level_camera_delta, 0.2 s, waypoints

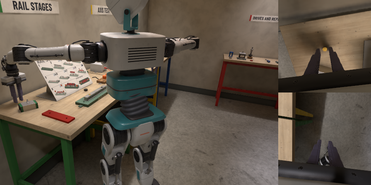R 151 466 1589, 0 100 0, 94 0 -35, 22. L -753 555 1130, 0 100 0, 37 0 93, 28. Base. Camera 588, 2 38 92, 100 -5 0

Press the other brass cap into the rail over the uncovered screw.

R500500500500500500500 L500518500 B500500500
